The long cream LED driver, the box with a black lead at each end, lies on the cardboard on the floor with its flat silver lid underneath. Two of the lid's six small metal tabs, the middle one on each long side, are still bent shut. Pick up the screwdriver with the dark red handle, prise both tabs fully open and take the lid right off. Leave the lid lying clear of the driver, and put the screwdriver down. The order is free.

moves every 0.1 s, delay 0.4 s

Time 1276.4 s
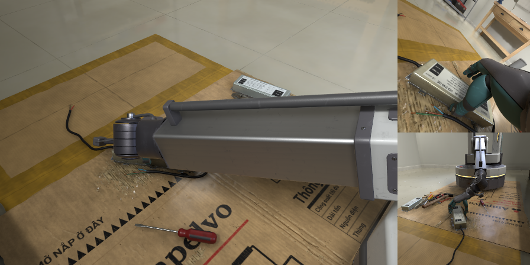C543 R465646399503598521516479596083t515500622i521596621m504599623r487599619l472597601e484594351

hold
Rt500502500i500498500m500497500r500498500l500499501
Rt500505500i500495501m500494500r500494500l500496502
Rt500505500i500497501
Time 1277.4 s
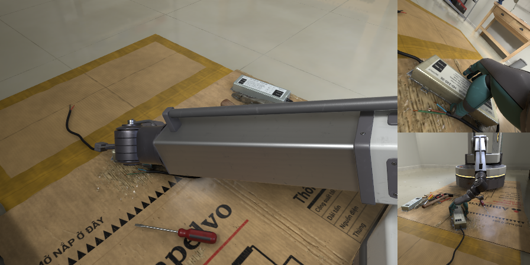C543 R465649399503598521516479596076t515502622i521594622m504592623r487592619l472593603e484596351

Rt500498500i500495500l500497501
Rt500509500m500497500r500498500l500498501
R500500500t501529497i499487501m500492499r500496500
Rt503545489i499477500m500486498r500493500
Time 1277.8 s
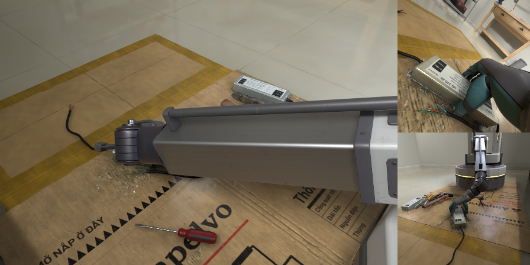C543 R465649400503598521516479596068t515505622i521589623m504587623r487587619l472586605e484596352

Rt504548486i499473499m500485497r500492500
Rt504548485i500471498m500482497r501491500l500499500
Rl500498501
hold
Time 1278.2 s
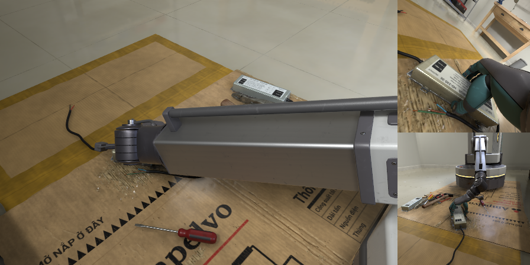C543 R465649399503598521516479596065t515507622i521587623m504586623r487587619l472584606e484596351

Rt504548484
hold
hold
hold
hold
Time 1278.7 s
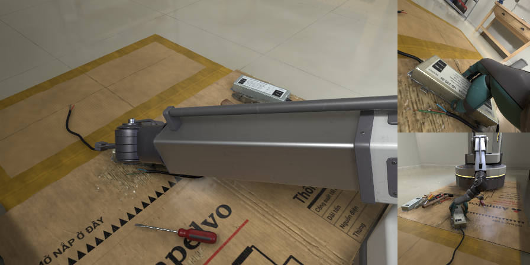C543 R465648399502598520516480597064t515508623i521587623m504586623r488587619l472582606e484595352

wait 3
R500497502498501500500
R500493503494500501500
R501489504493500501500
R501486504492500501500
R500485504492500501500
R500483503493500502500
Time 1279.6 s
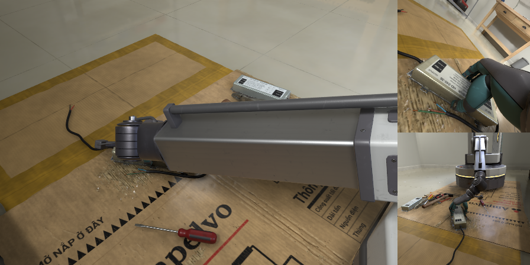C543 R465648400502599516516484597063t516508623i521586623m504586623r488586619l472582606e485593354

R500487502
hold
Rt501547483m501482497r500494500
Rt504540481i499476494m501483497r500493499l500498500
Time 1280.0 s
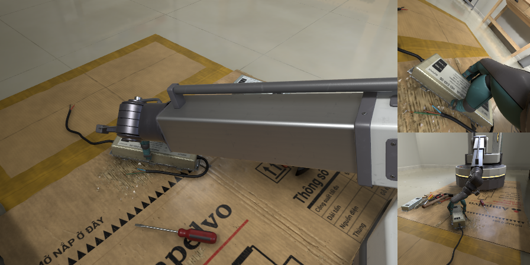C543 R466644401500600505516495599063t517509623i521586623m503586623r488584619l472582606e486586359

R500501500t502516493i499484494m501485498l500495501
R500504499t502509498i500485494m500487498r500494499l500492501
Rt497475513i501507502m499508504r499500501l500502500
R500502500t498475512i501505502m499510504r499495501l500498500
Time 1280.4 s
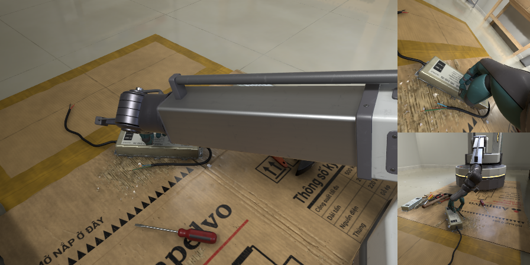C543 R466642401499600504516496599000t518552609i521560621m504567620r488577619l472582606e486585360

R500497501499500500500t497473510i500510502m500512504r500499501l501496501
R501492501498500501500t499483503i500510501m500509501r500502500l501497500
R501489500498500503500t500487500i500511500m500510500r500508500l500503500
R501487500498500503500t500488500i500512500m500511500r500510500l500508499
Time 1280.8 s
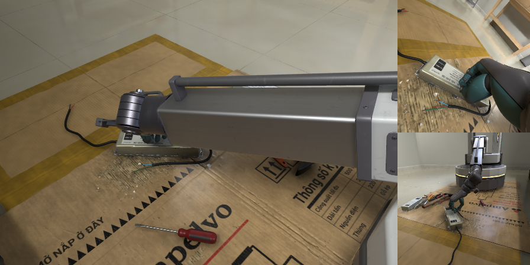C543 R466643401499600504516496599011t516538619i521563622m504565622r487572619l472579607e486585360

R501488501498500503500t500488500i500512500m500511500r500511500l500509498
R501489501498500503500t500488500i500511500m500511500r500511500l500509498
R501492501t500488500i500511499m500511500r500511500l500509497
R500496500499500501500t500488500i500510498m500511500r500511500l500508497
